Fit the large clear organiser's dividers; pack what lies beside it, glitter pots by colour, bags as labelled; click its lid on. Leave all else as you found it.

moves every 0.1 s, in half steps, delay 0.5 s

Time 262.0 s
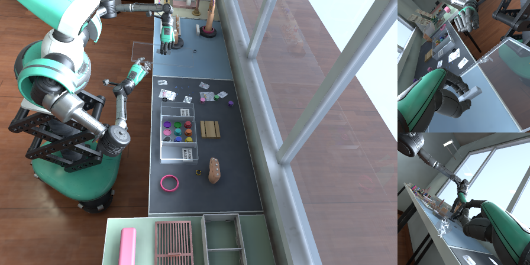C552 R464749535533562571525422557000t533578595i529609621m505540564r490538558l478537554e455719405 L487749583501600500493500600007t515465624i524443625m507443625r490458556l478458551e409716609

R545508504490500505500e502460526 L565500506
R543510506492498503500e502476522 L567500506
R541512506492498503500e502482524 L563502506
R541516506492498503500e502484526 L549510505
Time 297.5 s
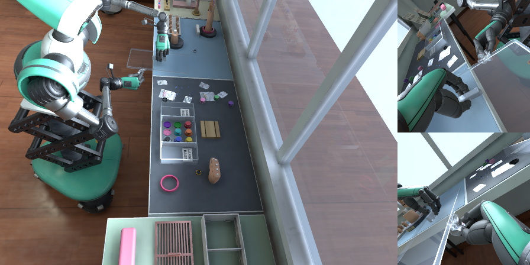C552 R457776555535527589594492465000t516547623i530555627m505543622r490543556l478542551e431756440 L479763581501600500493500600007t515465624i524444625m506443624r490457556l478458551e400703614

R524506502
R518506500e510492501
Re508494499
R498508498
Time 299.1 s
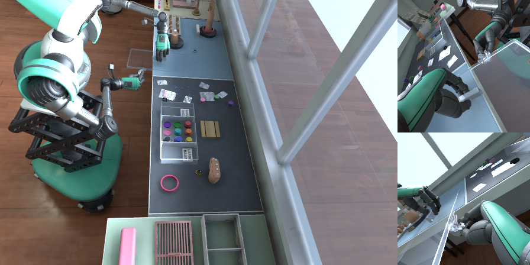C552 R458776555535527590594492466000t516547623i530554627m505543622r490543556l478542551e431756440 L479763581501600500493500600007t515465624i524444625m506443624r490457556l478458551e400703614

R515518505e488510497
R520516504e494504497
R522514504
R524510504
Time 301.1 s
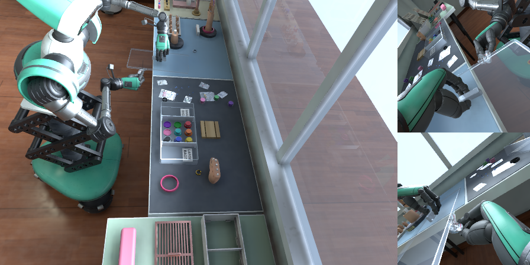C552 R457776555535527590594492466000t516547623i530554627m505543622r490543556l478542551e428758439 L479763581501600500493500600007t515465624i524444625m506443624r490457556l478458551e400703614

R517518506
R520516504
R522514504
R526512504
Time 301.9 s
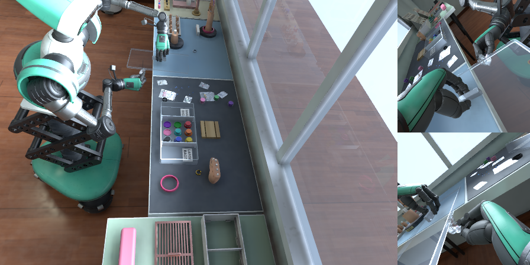C552 R460778556535526590594492466000t516547623i530553626m505543622r490543556l478542551e428758440 L479763581501600500493500600007t515465624i523444625m506443624r490457556l478458551e400703614

R488508497
R482504498
R480502498
R480500500
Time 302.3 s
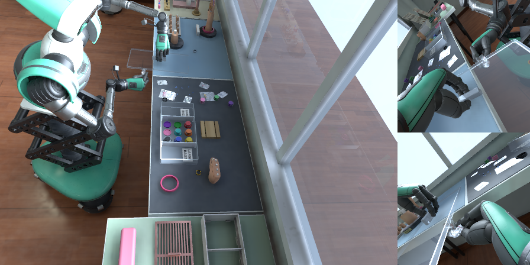C552 R463779557534526590594492467000t515547623i529552626m505542622r490543556l478542551e427758440 L479763581501600500492500600007t515465624i523444625m506443624r490457556l478458551e400703614

R480496500
R480492500
R482492500
hold
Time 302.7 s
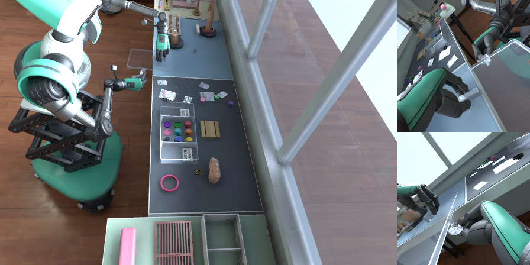C552 R460778556534526590594492466000t516547623i529553626m505542622r490543556l478542551e426759440 L479763581501600500493500600007t515465624i523444625m506443624r490457556l478458551e400703614

hold
R500508504
R509514505
R513516505
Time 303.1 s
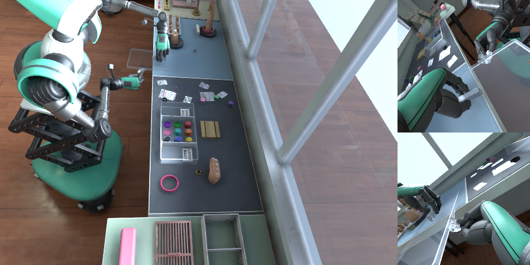C552 R457776556535527590594492466000t516547622i530553626m505543622r490543556l478542551e424760439 L479763581501600500493500600007t515465624i524444625m506443624r490457556l478458551e400703614

R516516504
R520516504e512494501
R522514502
R516512500
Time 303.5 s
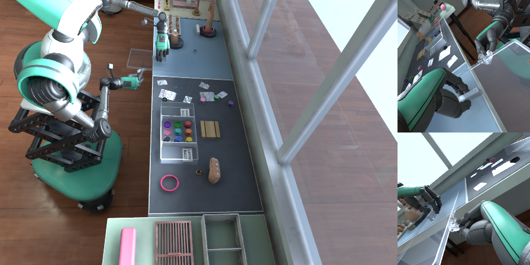C552 R457777556535527590594492466000t516547622i530553626m505543622r490543556l478542551e424760439 L479763581501600500493500600007t515465624i524444625m506443624r490457556l478458551e400703614

R510510501
hold
hold
hold
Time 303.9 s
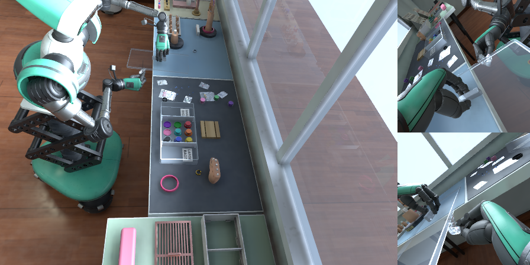C552 R460779556534526590594492467000t516547622i530553626m505542622r490543556l478542551e426759440 L479763581501600500492500600007t515465624i523444625m506443624r490457556l478458551e400703614

hold
hold
hold
hold
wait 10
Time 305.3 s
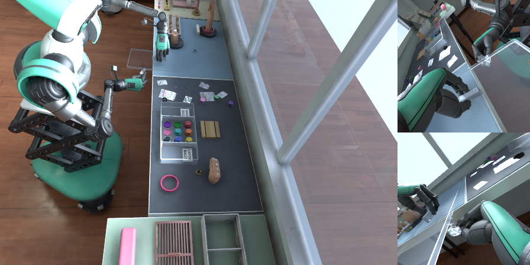C552 R461779557534526590594492467000t515547622i529553626m505542622r490543556l478542551e426759440 L479763581501600500493500600007t515465624i523444625m506443624r490457556l478458551e400703614

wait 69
R501504488
R498500478
R500496476
R504494478
R506492477
R506490477
R506488479
R506486481
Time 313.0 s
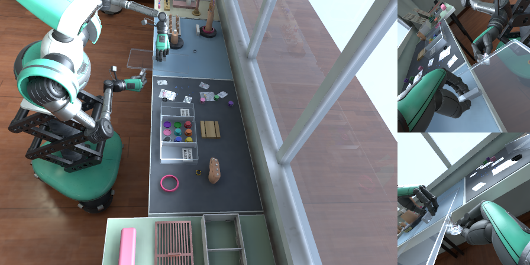C552 R461778554534526590594492467000t516547622i529553626m505542622r490543556l478542551e426759436 L479763581501600500493500600007t515465624i523444625m506443624r490457556l478458551e400703614

R506484481e510492483
R504482484i492486494
R503478494t502517492m500496498
R504478500
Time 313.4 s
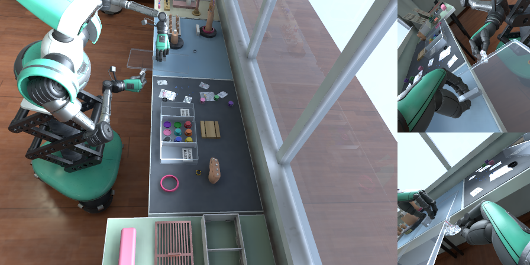C552 R461775551534527590594492467000t516547622i529553626m505542622r490543556l478542551e427759433 L479763581501600500492501600006t515465624i524444625m506443624r490457556l478458551e400703614

R504480502
R504484502t500501500i498499499m501507503r500499502l500500501
R504490502r500499503l501499502
Ri498498499r500499504l501499503
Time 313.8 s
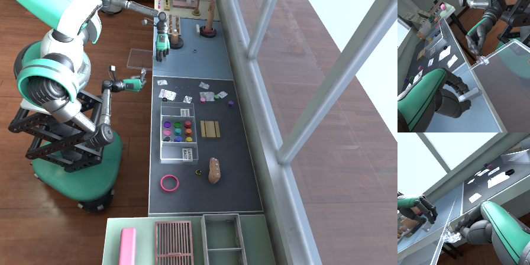C552 R461771547534527590594492467000t516550621i526547625m505541620r490543556l478542551e428758430 L479763581501600500493500600007t515465624i524444625m506443624r490457556l478458551e400703614

Rt500505497i498494498m500503503r500501499l500500499
Rt499498499i499496499m500505504
Rt498493501i500498500m500507505
Rr500499501l501500501
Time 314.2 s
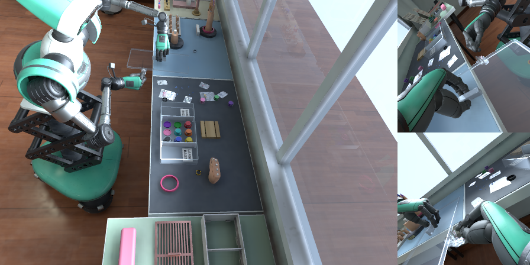C552 R461767547534527590594492467000t515550622i524548625m505540620r490543556l478542551e429758429 L479763581501600500493500600007t515465624i524444625m506443624r490457556l478458551e400703614

R504504504t497494501r500499502l501499502
Ri501500500m499508506r500499503l501499503
R504504504m499509506
Rt496495501
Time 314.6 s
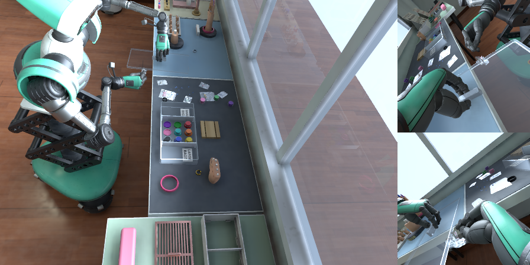C552 R461766547534527590594492467000t516551621i525551626m505541620r490543557l478541552e429758429 L479763581501600500493500600007t515465624i524444625m506443624r490457556l478458551e400703614

Rt496495500i500502500
hold
Rr500499501
Rt495495501i501502501
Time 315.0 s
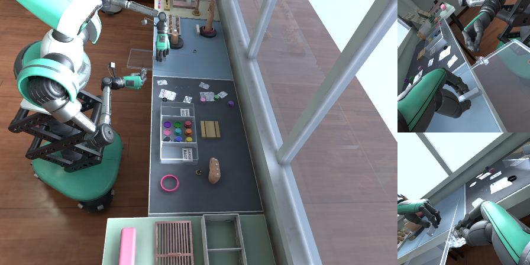C552 R461766547534527590594492467000t516549621i526550626m505540619r490542559l479540553e429758430 L479763581501600500493500600007t515465624i524444625m506443624r490457556l478458551e400703614

R502502500t495494501i502504501m498511506
R501506494t495488502i502508502m498516507r500500502l500500502
R499510490t495480502i502514503m497520507r500500503l500500503
R499510492t495477502i501515502m498521505r500500504l500500503
R500510496t498485501i499511500m500515501r500500502
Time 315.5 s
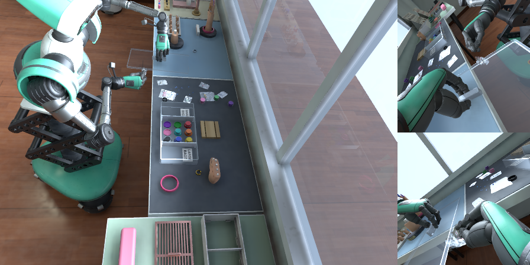C552 R461767547534527590594492467000t516548620i526550625m505539619r490542560l479540554e429758430 L479763581501600500493500600007t515465624i524444625m506443624r490457556l478458551e400703614

R502508498t501494501i499506499m501509500r500500502l500500502
R502506500i499505499
R502506504t502501501i498503499m502501499
R503506506i498499498r500499501l500499501
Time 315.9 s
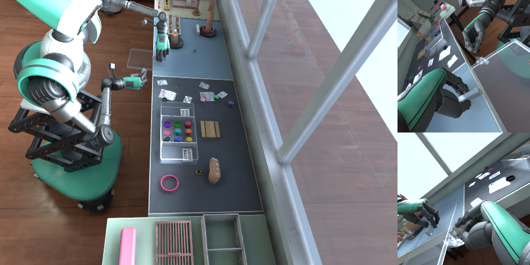C552 R461767546534527590594492467001t513539621i528558628m503552625r490541562l479540556e429758428 L479763581501600500493500600007t515465624i524444625m506443624r490457556l478458551e400703614

R505502512t501501501i498497498
R508502517t501501501m501500500
R510502521t501501501l501500500
R510502523e508496521
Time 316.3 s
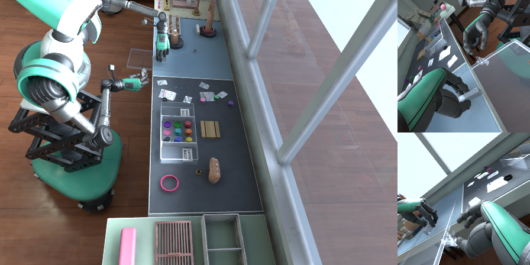C552 R461769545534527590594492467028t512525622i527569628m503567626r490541565l478540559e428758428 L479763581501600500493500600007t515465624i524444625m506443624r490457556l478458551e400703614

R510504525t501501501i499499500m501499500
R510504523
R510504519
R507502515
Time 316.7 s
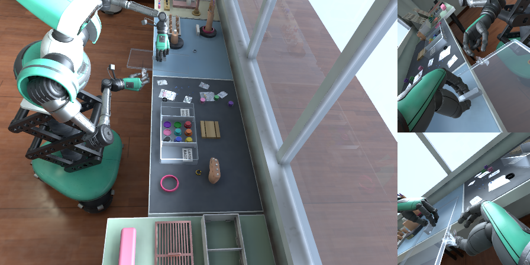C552 R461769547534527590594492467026t513526623i525567626m505567625r490540566l478539560e428758430 L479763581501600500493500600007t515465624i524444625m506443624r490457556l478458551e400703614

hold
hold
R502502502
hold
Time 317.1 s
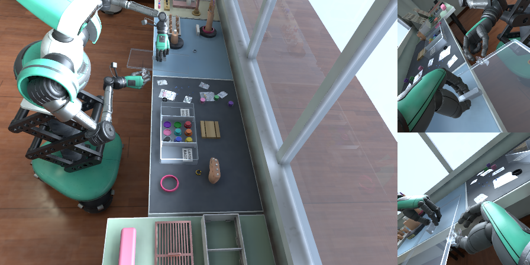C552 R463770552534527590594492467025t514527624i524566626m506566625r490540566l479539560e429758434 L479763581501600500493500600007t515465624i524444625m506443624r490457556l478458551e400703614

hold
hold
hold
hold
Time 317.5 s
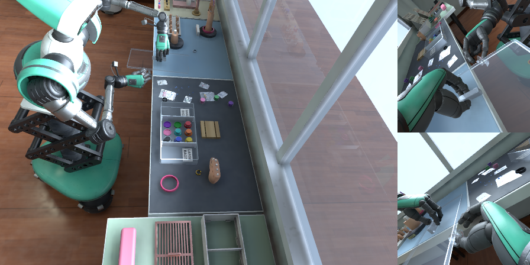C552 R464770554534527590594492467024t514527625i524566626m506566625r490540566l479539560e429757436 L479763581501600500493500600007t515465624i524444625m506443624r490457556l478458551e400703614

hold
Rt501506500i500493500m500495500
hold
Ri500493500m500495500
Rt500505500i500493500m500495500
Rt500505500i500493500m500495500
Rt500505500i500493500m500495500
Rt500506500i500492499m500494500
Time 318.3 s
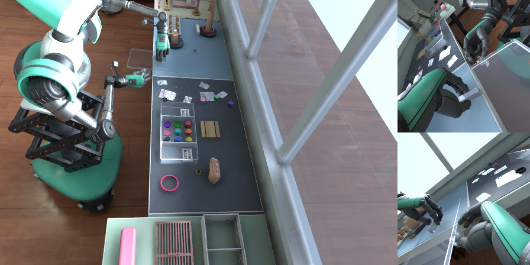C552 R463770554534527590594492467016t515531625i524561626m506563625r490540566l479539560e429758436 L479763581501600500493500600007t515465624i524444625m506443624r490457556l478458551e400703614

Rt500506500i500493498m500495500
Rt500506499m500494499
Rt500508499m500494499
Rm500494499
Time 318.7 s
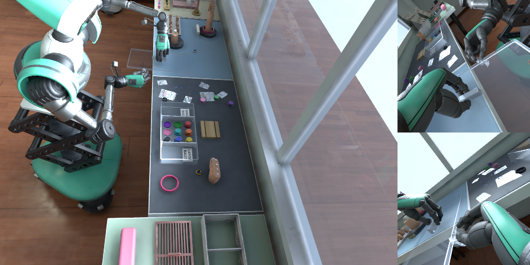C552 R463770554534527590594492467006t515535625i524555626m506558626r490540566l479539560e429758436 L479763581501600500493500600007t515465624i524444625m506443624r490457556l478458551e400703614

Rt500506499i499501500m500498499
Rt501513495i498496499m499493496r500500499l500500499
Rt501522491i496491497m498489494r500500497l500500497
Rt502527488i496488495m498485492
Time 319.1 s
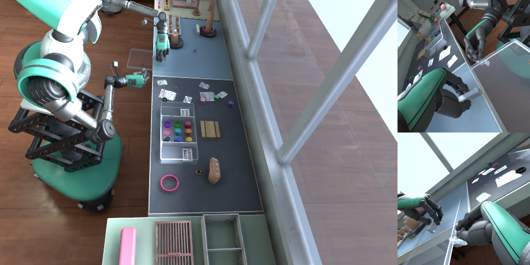C552 R463770554534527590594492467000t515539625i525548625m506553626r490540566l479539560e429758436 L479763581501600500493500600007t515465624i524444625m506443624r490457556l478458551e400703614

Rt502525489r500500497
Rr500500497l501500498
Rl501501498
Rr500500497l501501498
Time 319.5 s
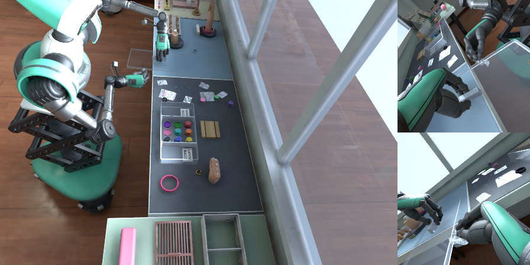C552 R463770554534527590594492467000t516541625i524549625m507553627r490540566l479539559e429758436 L479763581501600500493500600007t515465624i524444625m506443624r490457556l478458551e400703614

Rr500500497l500500498
Rl500500498
Rr500501497l500500498
Rl500501498
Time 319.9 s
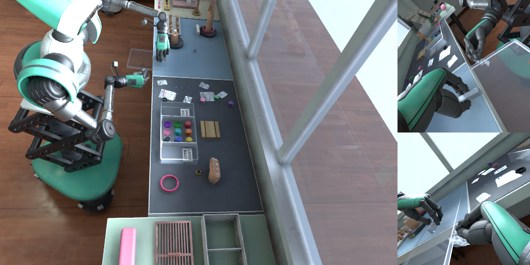C552 R464770554534527590594492467000t516543625i524547625m505553627r491540562l479539556e429758436 L479763581501600500493500600007t515465624i524444625m506443624r490457556l478458551e400703614

hold
Rr499501499
Rl500501499
Rr499501499
Rr500502499
R504500500
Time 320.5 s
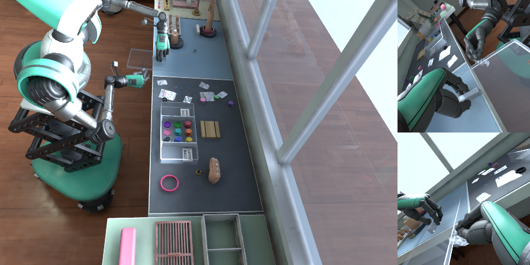C552 R463770554534527590594492467000t516543624i525548625m505553627r491541557l479541552e429758436 L479763581501600500493500600007t515465624i524444625m506443624r490457556l478458551e400703614

R504498496
R505498491
R505496489
R507498489
R505500493
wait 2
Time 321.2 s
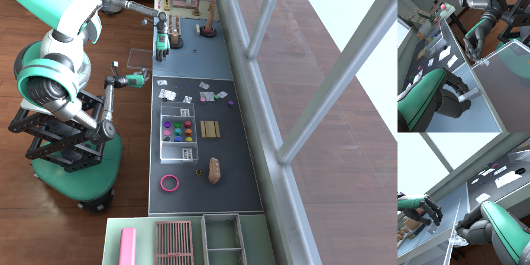C552 R464769553534527590594492467000t516543624i525547625m505553627r490543556l478542551e429757435 L479763581501600500493500600007t515465624i524444625m506443624r490457556l478458551e400703614

hold
R504498496
R505496489
R507496487
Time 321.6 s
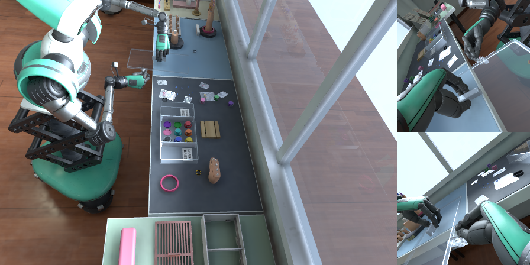C552 R464769551534527590594492467000t516543625i525547625m505553627r490543556l478542551e429757433 L479763581501600500492500600007t515465624i524444625m506443624r490457556l478458551e400703614

R507498487500500500500
hold
R505500491
hold
hold
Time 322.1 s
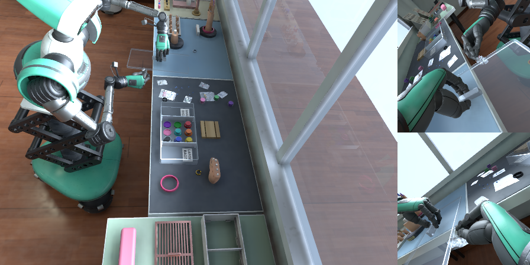C552 R464768550534527590594492467000t516542625i525547625m505553627r490543556l478542551e430757432 L479763581501600500492501600006t515465624i524444625m506443624r490457556l478458551e400703614

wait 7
R507504505
R508506519
R506506526e504496526
R504504526
R502504520
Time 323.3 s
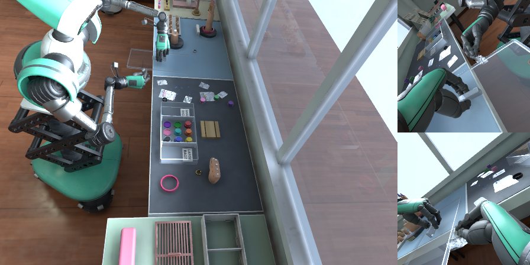C552 R464768550533526590594492467000t516542625i525547625m505553627r490543556l478542551e430757431 L479763581501600499493501600006t515465624i524444625m506443624r490457556l478458551e400703614

R499502514
R493502509
R487502509
R483504508
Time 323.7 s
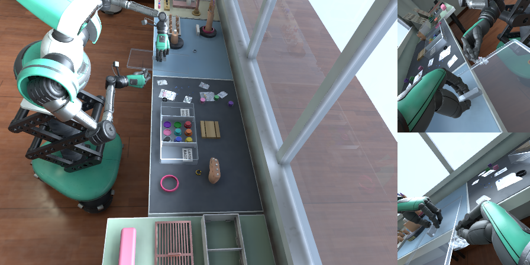C552 R465768553534526590594492467000t516543625i525547625m505553627r490543556l478542551e430757435 L479763581501600500493500600007t515465624i524444625m506443624r490457556l478458551e400703614

R482502506
R480502506
R480502506
R480502506
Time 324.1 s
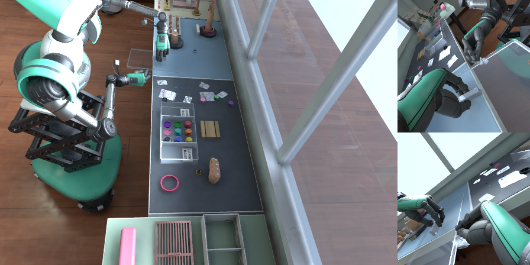C552 R465768555534526590594492467000t516543624i525548625m505553627r490543556l478542551e430757438 L479763581501600500493500600007t515465624i524444625m506443624r490457556l478458551e400703614

R482500506
R488500505
hold
R505502506
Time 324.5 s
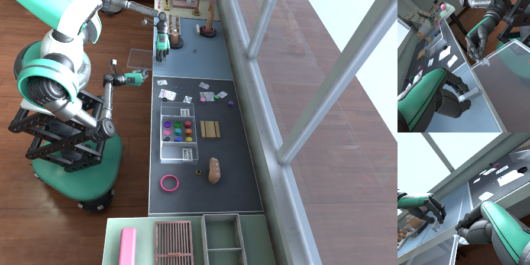C552 R461769556534527590594492467000t516544624i525548625m505553627r490543556l478542551e428758438 L479763581501600500493500600007t515465624i524444625m506443624r490457556l478458551e400703614

R511502505
R518502504
R521502506e514492501
R523502506
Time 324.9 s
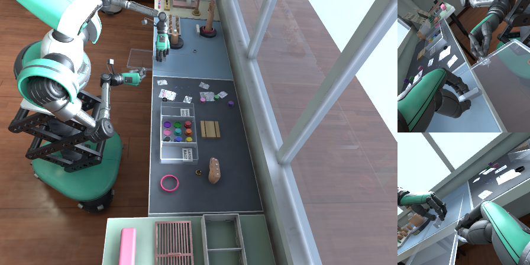C552 R458769556535527590594492466000t516544624i525548625m505554627r490543556l478542551e427759439 L479763581501600500493500600007t515465624i524444625m506443624r490457556l478458551e400703614

R523502506
R525502506
R523502506
R513504507
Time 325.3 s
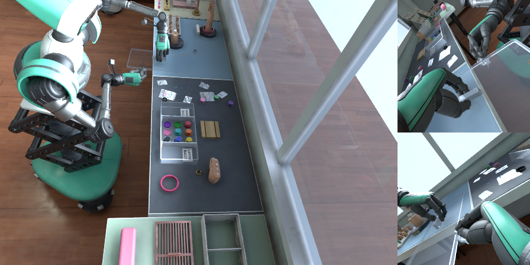C552 R460769556534527590594492467000t516544624i525548625m505554627r490543556l478542551e428758438 L479763581501600500492500600007t515465624i523444625m506443624r490457556l478458551e400703614

R501506508
R493506509
R487506507
R483502508
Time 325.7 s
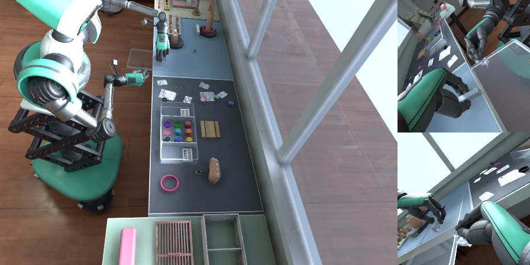C552 R463769556534526590594492467000t516543624i525548625m505553627r490543556l478542551e429757438 L479763581501600500492500600007t514465624i523444625m506443624r490457556l478458551e400703614

R481500508
R481500508
R483502508500498502500
R487502507
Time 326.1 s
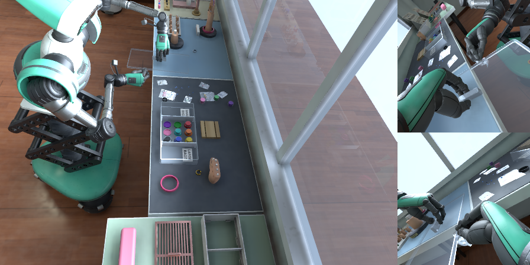C552 R463769556534526590594492467000t516544624i525548625m505553627r490543556l478542551e429758438 L479763581501600500492500600007t515465624i524444625m506443624r490457556l478458551e400703614

R493502507
R503502506
R511502505
R517502506e512492501
